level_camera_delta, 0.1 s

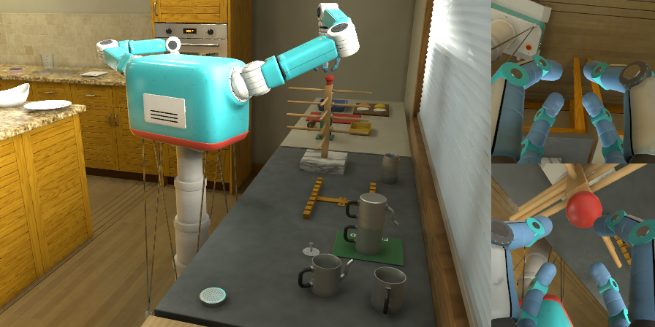R 317 247 1862, 0 100 0, -4 0 -100, 50, tips 0 -32 123, 31 0 123, 0 32 123, -32 0 123. L -330 393 2163, 0 100 1, -55 0 84, 29, tips 0 21 123, 21 0 123, 0 -21 123, -21 0 124. Base. Camera 664, 0 33 94, 100 0 0

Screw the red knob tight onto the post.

R465492489500500500501t500500500i500500500m500500500r500500500 L500500500500500500499t500500500i500500500m500500500r500500500 B500500500
